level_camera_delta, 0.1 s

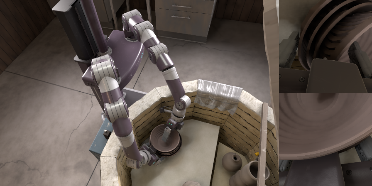R -27 1093 361, 44 79 43, 66 5 -75, 94. L 51 1041 436, -31 88 -37, -56 -48 -67, 94. Camera 1429, -9 81 57, 99 11 0

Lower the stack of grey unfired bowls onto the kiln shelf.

R502499503501500499500 L497499497498500501500
